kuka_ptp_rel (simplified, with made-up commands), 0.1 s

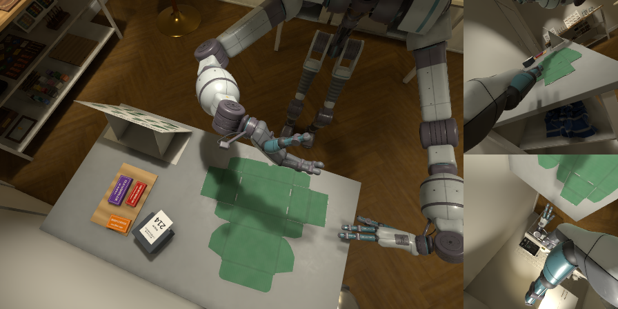R joints 89 41 -47 91 -49 57 -60, 792 -36 1308, 0 88 48, 11 48 -87, 119, tips 21 -14 152, 30 130 154, 6 130 154. L joints 72 33 -22 58 92 -85 -75, 853 312 885, 8 -32 -95, -24 92 -33, 33, tips 73 -128 92, 37 -174 124, 6 -190 126. Torso joints 467. Base. Camera 1076 -120 1893, -34 -18 -93, -36 93 -5

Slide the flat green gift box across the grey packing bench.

R: PTP_REL {A1 -2.62, A2 -0.44, A3 0.84, A4 0.44, A5 4.06, A6 -3.85, A7 5.92}
L: GRIP(33.2)
